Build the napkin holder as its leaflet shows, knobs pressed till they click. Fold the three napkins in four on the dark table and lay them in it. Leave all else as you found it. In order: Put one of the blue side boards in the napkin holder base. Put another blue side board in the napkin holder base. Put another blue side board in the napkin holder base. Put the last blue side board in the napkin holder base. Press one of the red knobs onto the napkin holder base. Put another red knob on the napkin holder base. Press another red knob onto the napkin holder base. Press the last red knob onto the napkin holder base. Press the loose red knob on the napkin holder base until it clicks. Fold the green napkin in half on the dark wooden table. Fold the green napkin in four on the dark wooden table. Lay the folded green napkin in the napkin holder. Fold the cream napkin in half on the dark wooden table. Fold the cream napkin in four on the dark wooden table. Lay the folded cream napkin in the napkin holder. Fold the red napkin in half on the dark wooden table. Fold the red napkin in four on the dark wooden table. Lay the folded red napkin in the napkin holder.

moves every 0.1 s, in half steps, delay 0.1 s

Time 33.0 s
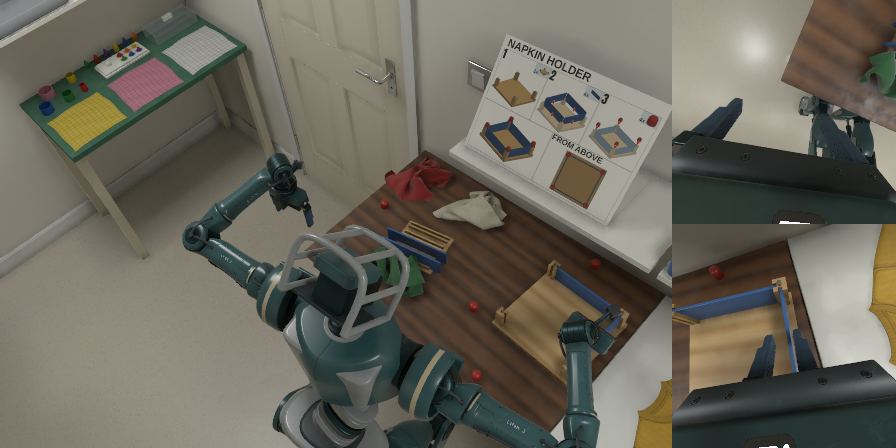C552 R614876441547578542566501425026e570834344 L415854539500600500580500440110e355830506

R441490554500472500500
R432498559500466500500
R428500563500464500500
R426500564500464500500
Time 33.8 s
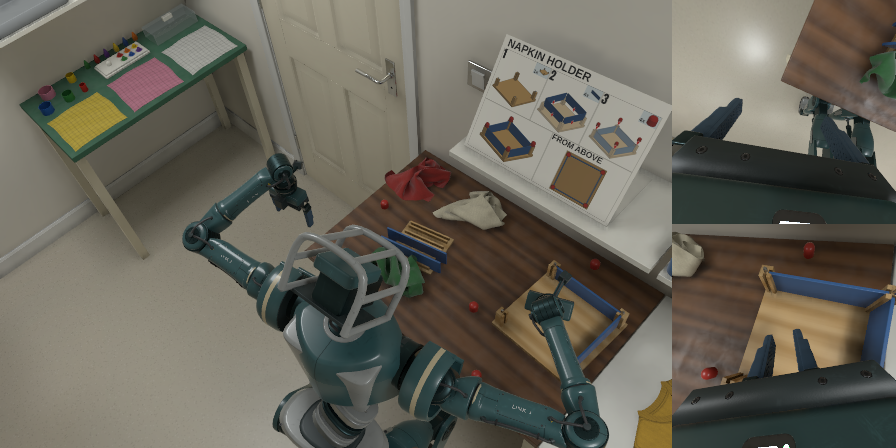C552 R586874465523578558593500463026e578827357 L415854539500600500580500440110e355830507

R426502562500466500500
R424500562500464500500
R426500560500464500500
R426502560500464500500e511478571
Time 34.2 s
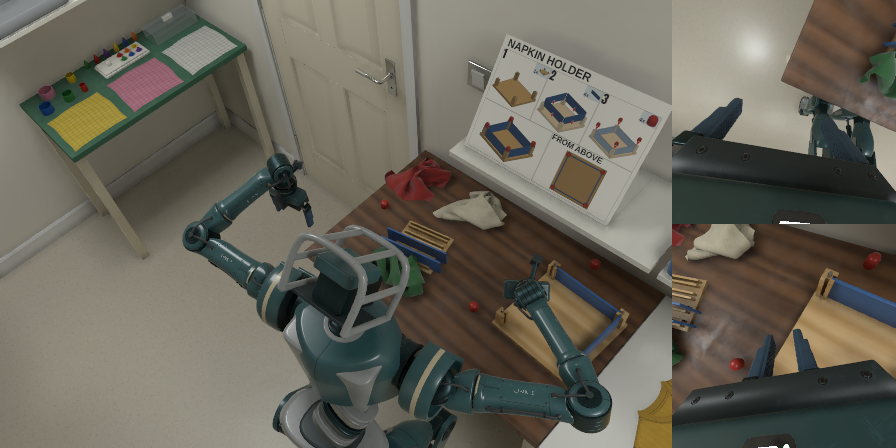C552 R570874478508578562599500488026e582821371 L415854539500600500580500440110e355830507

R428502559502464502500e506478576
R424502560502464502500
R426500560500464500500
R428500559500466500500
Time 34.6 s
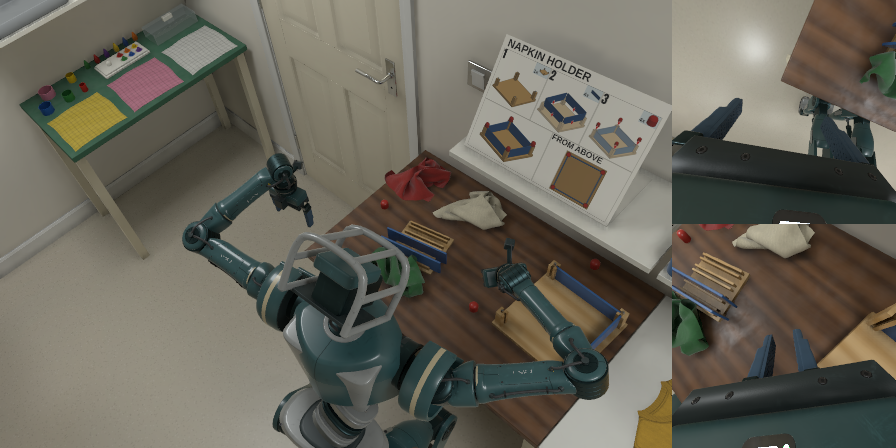C552 R556874489493578562599500512026e584817387 L415854539500600500580500440110e355830506

R426500560500466500500
R423502558500464500500
R425502558500464500500e482502584
R427502557502464500500
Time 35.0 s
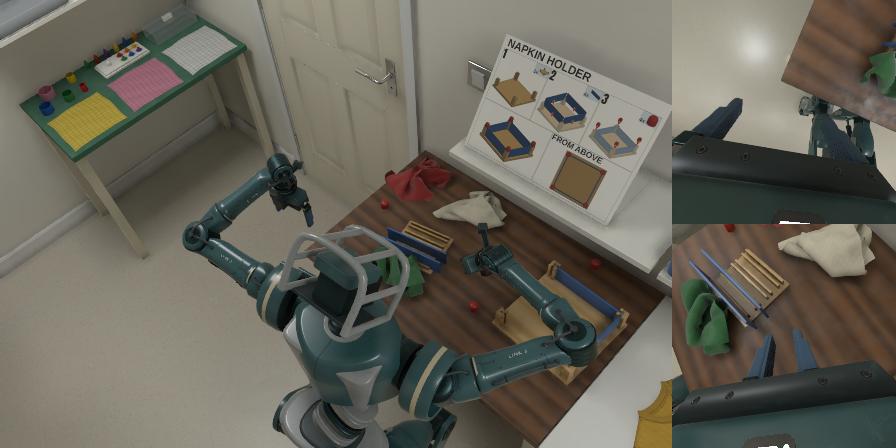C552 R540875502477579557593500537026e582817405 L415854539500600500580500440110e355830506

R425500558502464500500
R427502555500464500500
R429502555500466500500
R427502553500466500500
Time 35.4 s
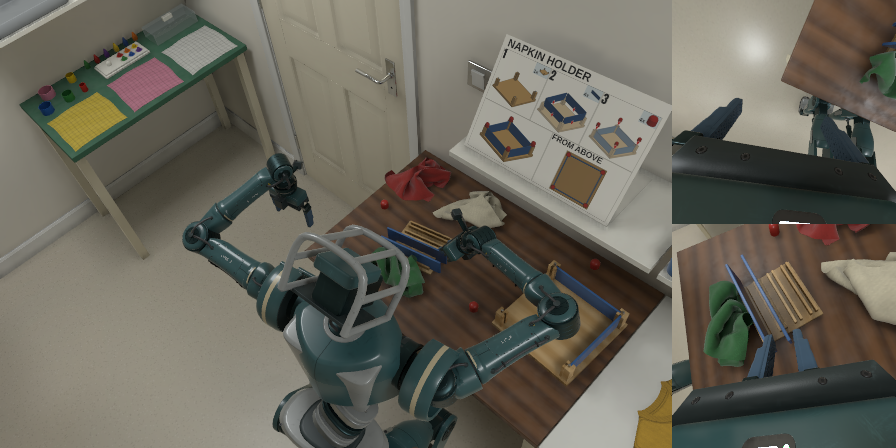C552 R523875514463579549580500561026e577820423 L415854539500600500580500440110e355830507

R431506551500470500500
R438512546500476500500
R450520539502482500500
R461528530502488500500
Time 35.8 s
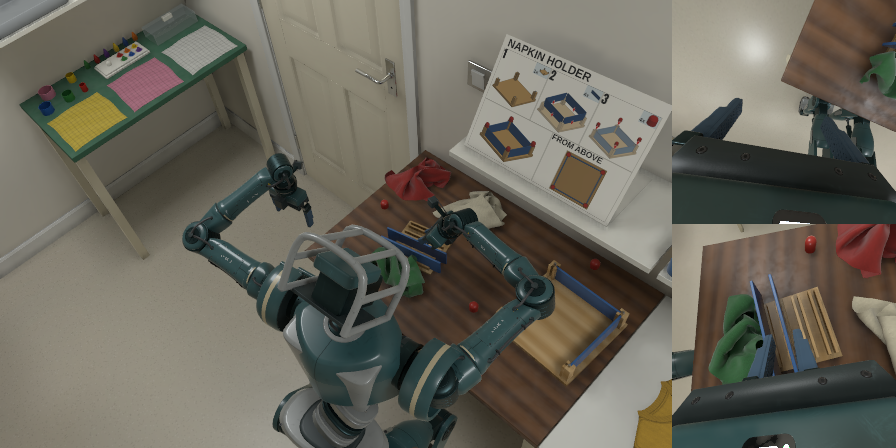C552 R507877526452579537562500579026e568826439 L415854539500600500580500440110e355830507

R472534521
R483538514
R491538509
R496534504
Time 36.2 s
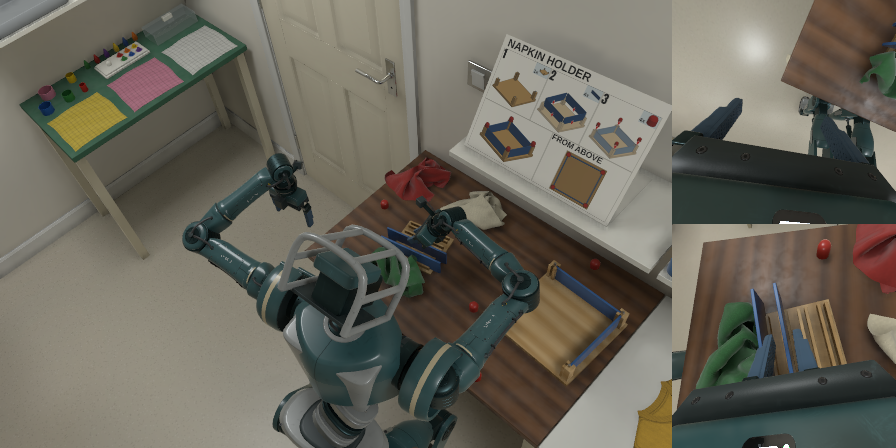C552 R500883531450579535557500582026e562831445 L415854539500600500580500440110e355830507

R500530500
R500522500e496506504
R500516500e498504502
R500508500e498502502
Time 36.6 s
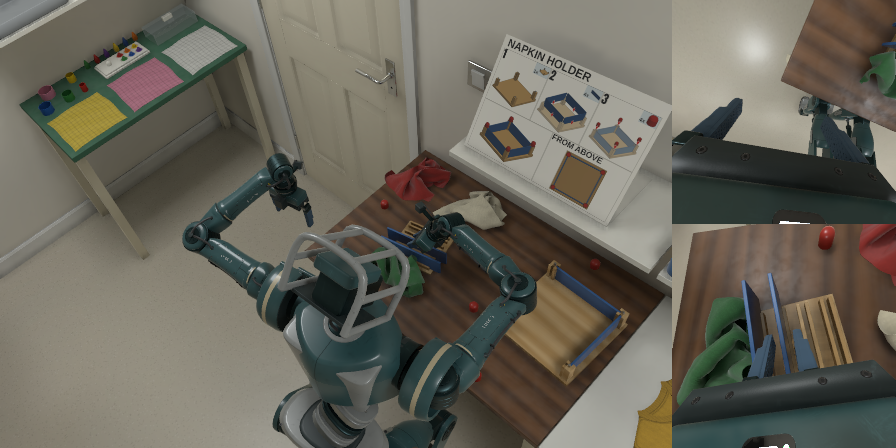C552 R500890532450579535557500582026e561834446 L415854539500600500580500440110e355829506

Re500502500
R500500500
hold
R500500500
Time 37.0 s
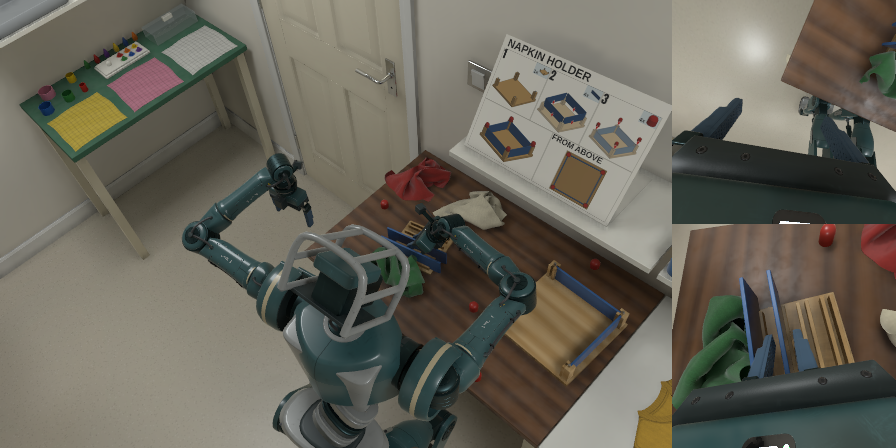C552 R500891532450579536557500582026e561834446 L415854539500600500580500440110e355829506

hold
R500498500500500500474
hold
hold
hold
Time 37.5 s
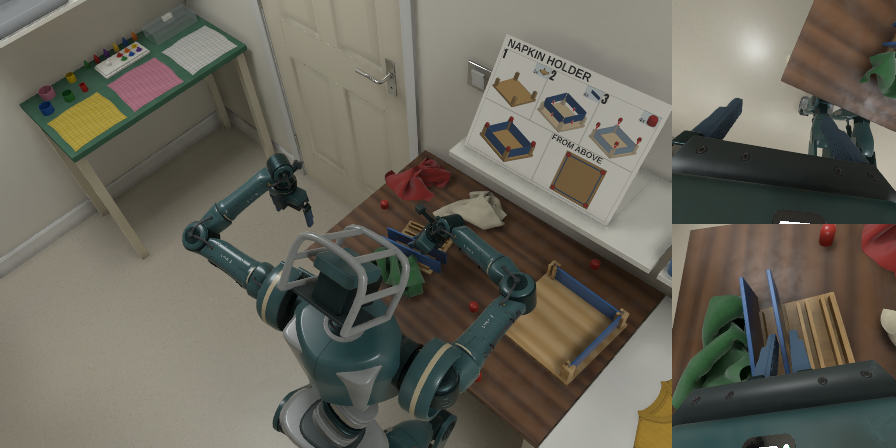C552 R500891532450579536557500582017e561834446 L415854539500600500580500440110e355829506

hold
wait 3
R500496500
R500490500
R500478500
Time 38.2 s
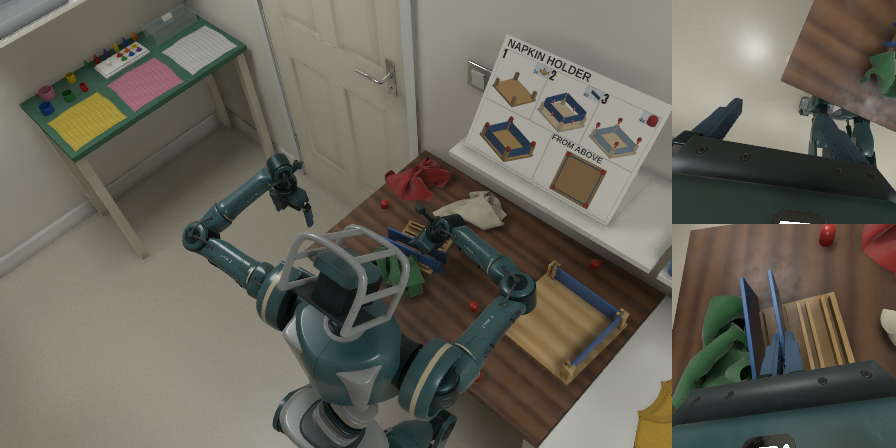C552 R500891532450579535557500582005e561834446 L415854539500600500580500440110e355829506

R502470500
R502460498
R504452496
R505446493
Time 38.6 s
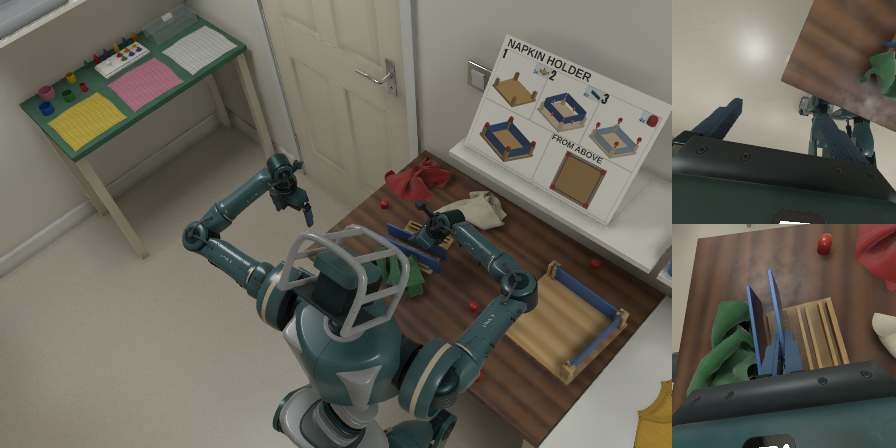C552 R500885532450579536557500582005e562831445 L415854539500600500580500440110e355829506

R509444491500502500500
R517452488500508500500
R526460483500514500500
R536474478500522500500
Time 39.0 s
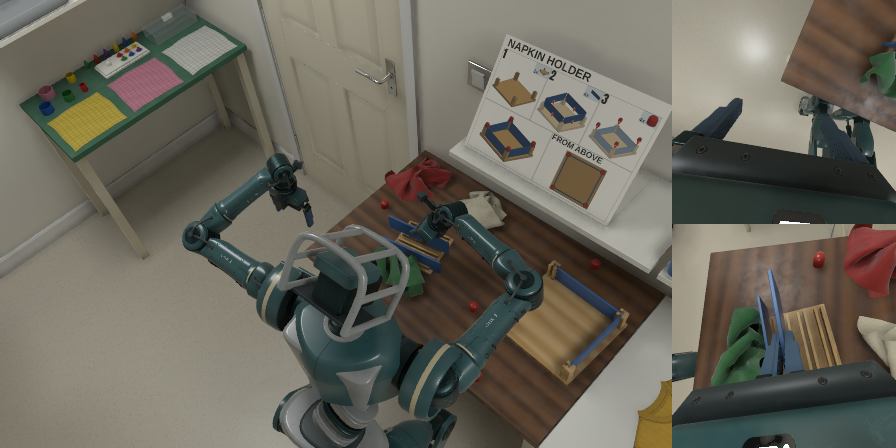C552 R502873530451579537560499580005e564824443 L415854539500600500580500440110e355829506

R546486475500530500500e528462457
R552494473500534502500e527462453
R553498471498536502500
R555498468498536500500
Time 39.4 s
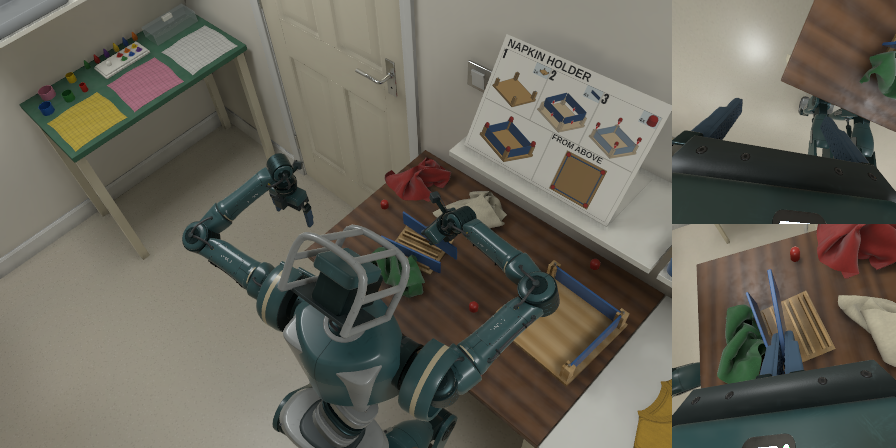C552 R511870525459579546575500566005e570817433 L415854539500600500580500440110e355830506

R555498468500536498500
R555498468500536500500
R555500468500538500500
R557500468498538500500
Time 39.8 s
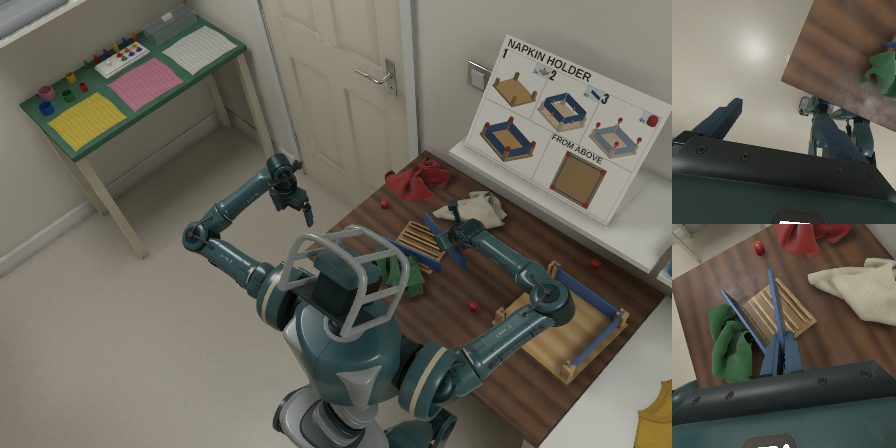C552 R523869518473579556590500544005e574810423 L415854539500600500580500440110e355830506

R555500468498538500500
R557500466500538500500e508480459
R557498466500538500500e506482461
R557498466500536500500e506490463
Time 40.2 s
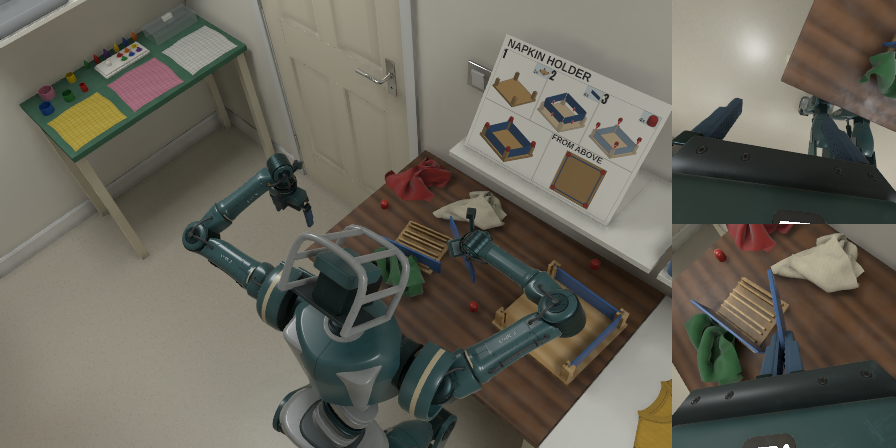C552 R536870511489579561599500517005e577805414 L415854539500600500580500440110e355830506

R557500466498538500500
R555500464498538500500
R557500464500538500500
R557500464500538498500
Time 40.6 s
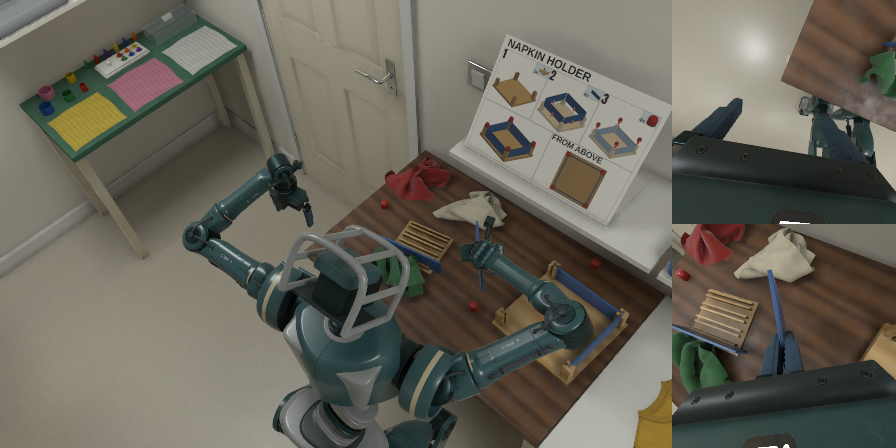C552 R546869505504579561600500493005e578804406 L415854539500600500580500440110e355830507

R557500464498538498500e504496476
R555498464498536500500e504496476
R557500464500536500500e504500476
R557500462500538500500e504502476
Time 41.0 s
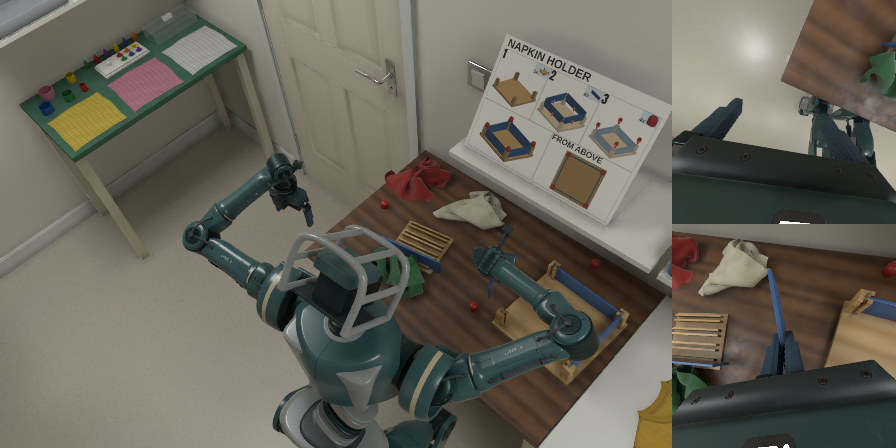C552 R560869496523579557593500462005e580804400 L415854539500600500580500440110e355830506

R555500462500538500500e502502478
R555498462500536500500e502504480
R555500462498536500500e502502484
R547502467498532500500e501502490
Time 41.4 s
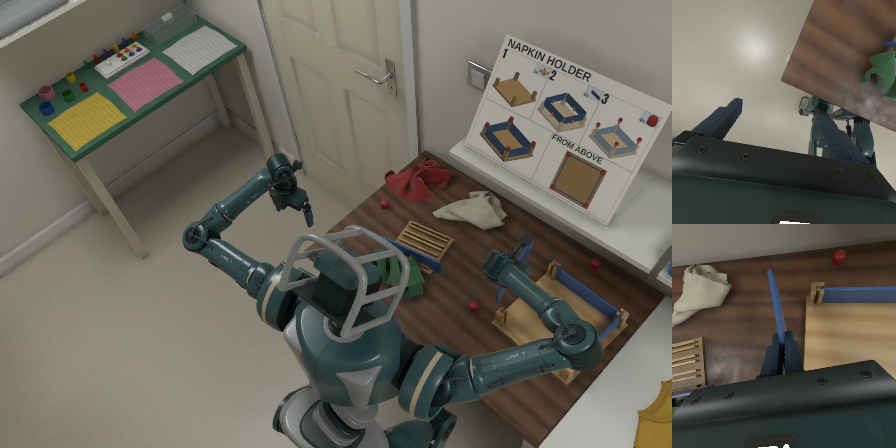C552 R572869488538579549579500439005e580805395 L415854539500600500580500440110e355830507

R538506474500526498500e501502492
R526506481500518498500
R515506488500510500500
R506506495500506500500
